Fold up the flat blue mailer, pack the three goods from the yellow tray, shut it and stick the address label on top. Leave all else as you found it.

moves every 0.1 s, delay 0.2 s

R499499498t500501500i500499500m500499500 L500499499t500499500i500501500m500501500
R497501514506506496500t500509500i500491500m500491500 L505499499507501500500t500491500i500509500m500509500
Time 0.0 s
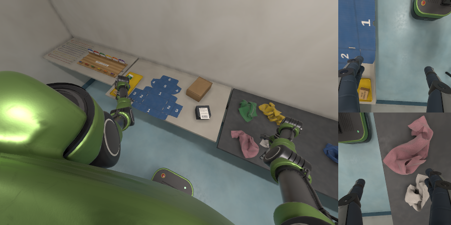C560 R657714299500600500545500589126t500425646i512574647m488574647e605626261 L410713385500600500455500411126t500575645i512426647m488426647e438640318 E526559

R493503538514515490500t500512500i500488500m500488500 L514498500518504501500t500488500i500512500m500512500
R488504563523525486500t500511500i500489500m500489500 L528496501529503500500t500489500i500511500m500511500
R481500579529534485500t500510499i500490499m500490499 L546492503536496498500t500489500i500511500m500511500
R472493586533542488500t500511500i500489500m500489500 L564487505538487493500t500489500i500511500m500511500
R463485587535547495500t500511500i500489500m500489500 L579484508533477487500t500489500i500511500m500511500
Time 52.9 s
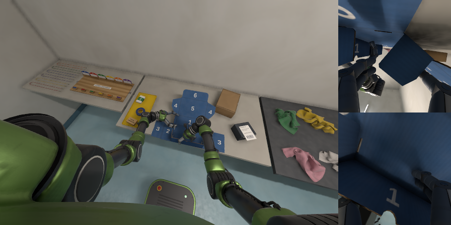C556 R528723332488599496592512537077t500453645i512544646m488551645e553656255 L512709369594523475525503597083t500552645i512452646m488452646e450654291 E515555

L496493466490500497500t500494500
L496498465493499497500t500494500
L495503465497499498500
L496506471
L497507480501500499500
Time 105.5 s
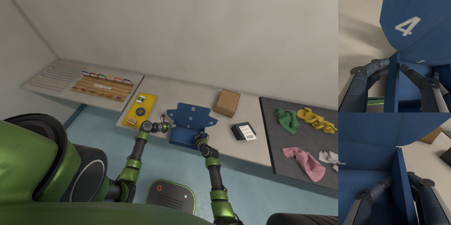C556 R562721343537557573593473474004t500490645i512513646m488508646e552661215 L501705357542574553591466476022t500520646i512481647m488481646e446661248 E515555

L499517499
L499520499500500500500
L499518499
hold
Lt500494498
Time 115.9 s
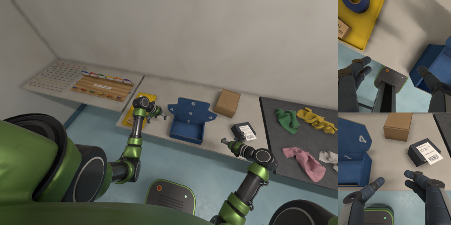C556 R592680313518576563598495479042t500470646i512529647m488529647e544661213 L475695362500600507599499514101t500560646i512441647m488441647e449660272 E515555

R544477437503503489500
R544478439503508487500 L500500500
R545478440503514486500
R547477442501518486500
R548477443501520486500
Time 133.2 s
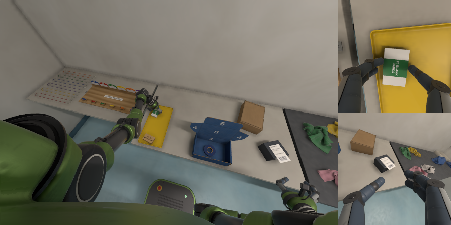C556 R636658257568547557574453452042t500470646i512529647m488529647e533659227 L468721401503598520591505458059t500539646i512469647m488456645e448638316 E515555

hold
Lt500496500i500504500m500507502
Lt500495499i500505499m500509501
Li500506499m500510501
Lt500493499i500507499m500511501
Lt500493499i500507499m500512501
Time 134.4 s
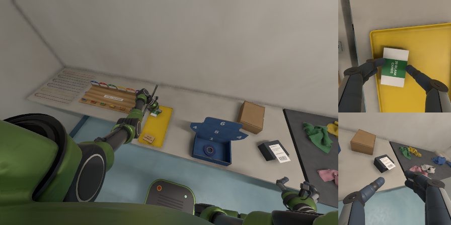C556 R636658257568547557574453452042t500470646i512529647m488529647e533660227 L468721401504598520591505458052t500532645i512472646m488456645e448638316 E515555

L501459496t500492499i500510499m500509500
L502447495t500491498i500512497
L511446484t500491498i500513497m500505499
L522449471500499500500t500491498i500515497
L537460455
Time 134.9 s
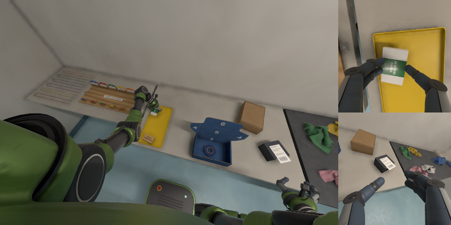C556 R636658256568547556574452452042t500470646i512529647m488529647e533659225 L469712399506598518591503458044t500530645i512471647m488468646e448641310 E515555

L549471442499498500500
L556480433499498500500
L559485429
L556487425500497500500
L553489422500496500500
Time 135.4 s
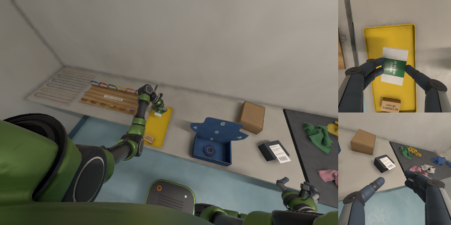C556 R636658256568547556573452452042t500470646i512529647m488529647e533659226 L482698384505598518591503459043t500530645i512471648m488469646e452651295 E515555

L548491419500495499500
L545493416500495499500m500501500
L542494415499495499500
L542495415499495499500
L547495421499495499500
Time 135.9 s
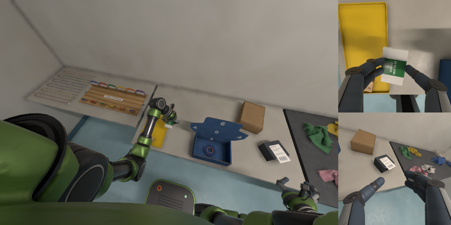C556 R635658256568547556574453452042t500470646i512529647m488529647e533659226 L502694355504598519593503464043t500530645i512471648m488469646e453659272 E515555

L554497430500495499500
L565499446500496500500
L574501461500497500500i500516495
L580502473500498499500
L583503479500498499500
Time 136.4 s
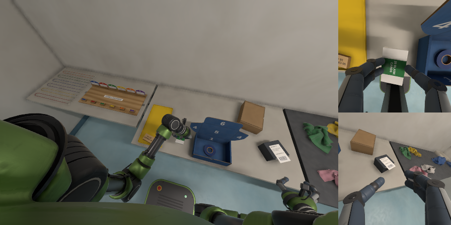C556 R636658257568547556574453452042t500470646i512529647m488529647e533659227 L520693326503598519595503470043t500530645i512471648m488469646e449661257 E515555

L584504481
L583507483500498499500
L574517486
L562530490
L546543494
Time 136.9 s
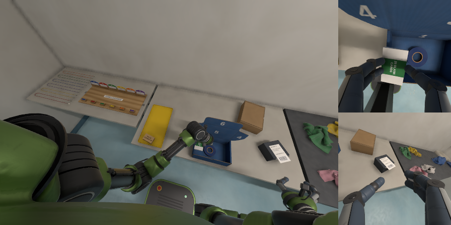C556 R635658256568547556574453452042t500470646i512529647m488529647e533659226 L551694317502598519596503473043t500530645i512471648m488469646e463659264 E515555

L531550498
L517547500
L508539501
L503531501
L500526501
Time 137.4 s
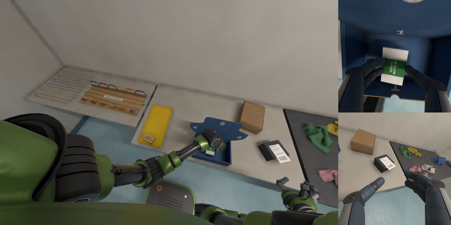C556 R635658256568547556574453452042t500470646i512529647m488529647e533659226 L569709314502598519596503474043t500530645i512471648m488469646e474656268 E515555

L499518500
Li500513497m500502500
Lt500492499i500504500m500506500
hold
hold
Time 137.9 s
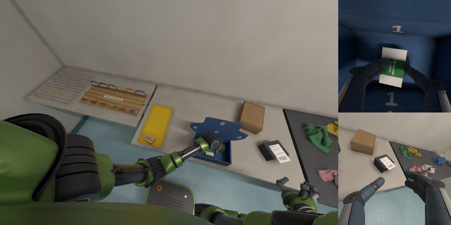C556 R636659257568547557574453452042t500470646i512529647m488529647e533659227 L572717315503598520596503474035t500528644i512484644m488467645e477655269 E515555

hold
Lt500493499m500505501
Lt500498499m500502500
Lt500501500i500499500m500499500
Lt500502500i500497500m500498500
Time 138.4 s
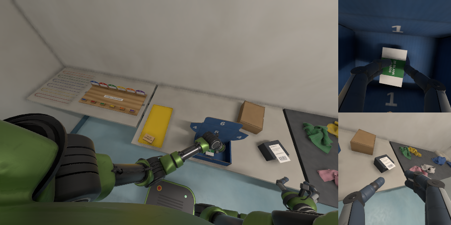C556 R636659257568547557574453452042t500470646i512529647m488529647e533659227 L572717315502598520596503474035t500528645i512485644m488467644e477655269 E515555

Lt500503500i500495501m500496502
Lt500503500i500493501m500494502
Lt500512500i500474502m500483504
Lt500514500i500466501m500478503
Li500463500m500475503
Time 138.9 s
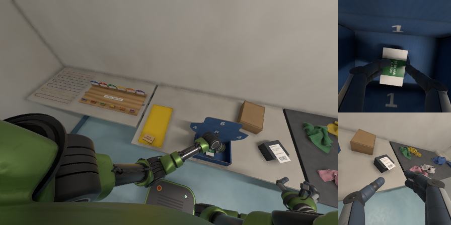C556 R635658257568547556574453452042t500470646i512529647m488529647e533659227 L571717315502598520596503474040t500532645i512483644m488468642e477655269 E515555

Li500464501m500490501
Li500476500m500502500
Li500502501m500509500
Li500512502m500509500
Li500513502
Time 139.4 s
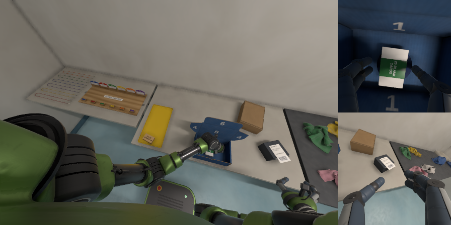C556 R635658256568547556574453452042t500470646i512529647m488529647e533659226 L571719314502598519596503474085t500546645i512442645m488446646e476655269 E515555

hold
hold
L499498500
L499486500
L498472500
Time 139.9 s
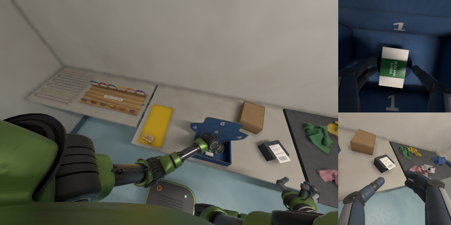C556 R635658256568547556574453452042t500470646i512529647m488529647e533659226 L570719315503598519596502474075t500546645i512454647m488455646e476655269 E515555

L495457499
L488448498
L475444500500498500500
L460446502500496500500
L441459507499493500500
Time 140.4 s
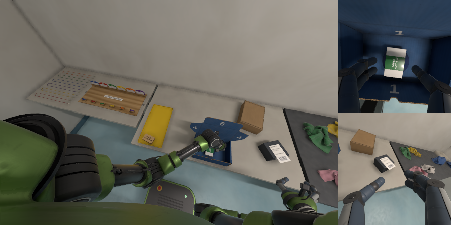C556 R635658256568547556574453452042t500470646i512529647m488529647e533659226 L569707314503598519596502474074t500546645i512454647m488455646e474656268 E515555

L425474511499490500500
L415486514499488500500
L411492516500486500500
L410494516500486500500
L411496516500484500500
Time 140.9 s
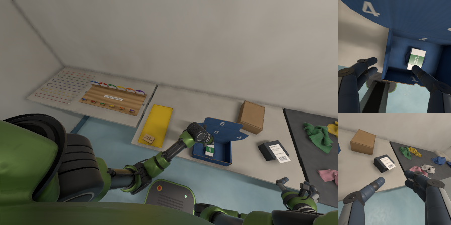C556 R635658256568547557574453452042t500470646i512529647m488529647e533659226 L545694318502598518599501484074t500546645i512454647m488455646e461660263 E515555

L417498515500477500500
L424501515500467500500
L432503514500457499500
L436505514500450499500
L439505514500447498500
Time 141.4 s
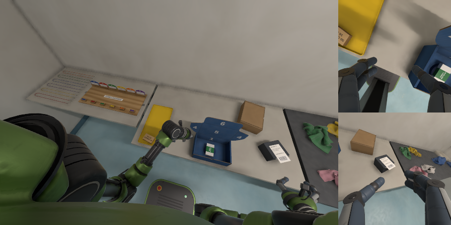C556 R636658257568547557574453452042t500470646i512529647m488529647e533659226 L514693325498598518599500513074t500546645i512454647m488455646e445662251 E515555

L440506514500448498500
L437507516501457498500
L433507517501467499500
L429508518501476500500
L427508518501480500500
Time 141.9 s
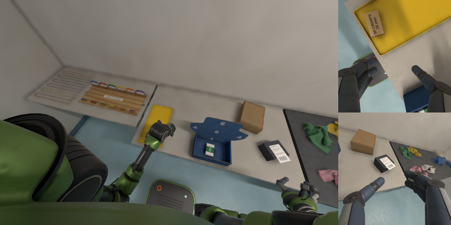C556 R636658257568547556574453452042t500470646i512529647m488529647e533659226 L491695330491599513572498569074t500546645i512454647m488455646e438660241 E515555

L426509518501482500500
L429508517501484500500
L447506512501488501500
L468504507
hold
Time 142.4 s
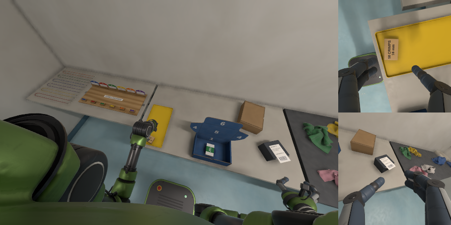C556 R636658257568547557574453452042t500470646i512529647m488529647e533659227 L464697338489599511552497585074t500546645i512454647m488455646e441660234 E515555

hold
hold
hold
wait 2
L499500500
hold
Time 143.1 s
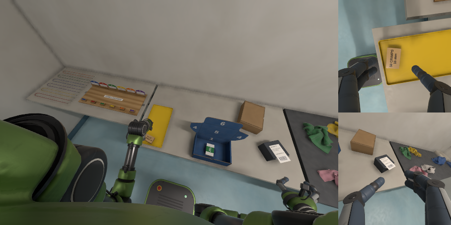C556 R636658257568547556574453452042t500470646i512529647m488529647e533659226 L458698339487599511549497587074t500546645i512454647m488455646e443659234 E515555

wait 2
L501500499502511512500t500504500i500497500m500496500
L502500498503522524500t500512500i500489500m500489500
L503501498504532534500
L503501498504537539500
L502501497504539540500
L502502497503539540500
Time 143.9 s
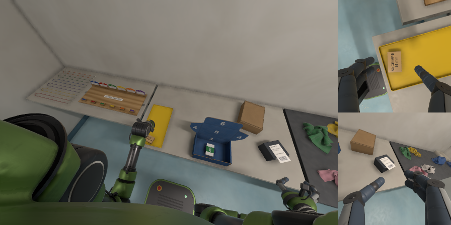C556 R636658257568547556574453452042t500470646i512529647m488529647e533659226 L458698339472595516562505578091t500555645i512447647m488447647e441659234 E515555

L501502497502540540500
L501502497500540539500
L501502497499540539500
L501501497498541538500
L500502497497541538500
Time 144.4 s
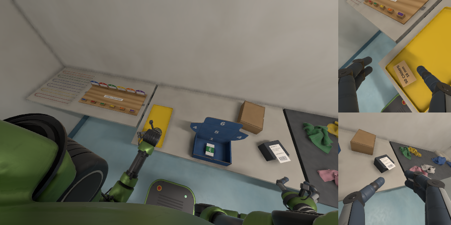C556 R636658257568547556574453452042t500470646i512529647m488529647e533659226 L458699339442570543581542540097t500558645i512444647m488444646e435658232 E515555

L499502497496542538500
L498502497495542538500
L498502497494542537500
L498501497493542537500
L498501498492542536500
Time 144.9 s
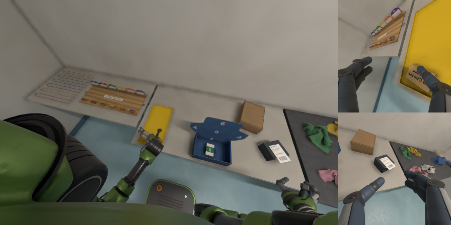C556 R636658257568547556574453452042t500470646i512529647m488529647e533659227 L458699339446542573560580498097t500558645i512444647m488444646e429656228 E515555

L498501498490542536500
L497500498489541535500
L497500499488540534500
L497499499487540533500
L498499500487539532500
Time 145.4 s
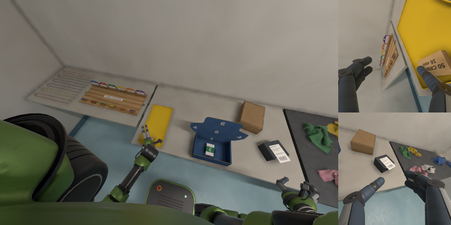C556 R636658257568547556574453452042t500470646i512529647m488529647e533659227 L458699339475531592506595469097t500558645i512444647m488444646e426653220 E515555

L498499500486538531500
L498499500485538530500
L498499500484538530500
L498498500482538530500
L498498501481538531500
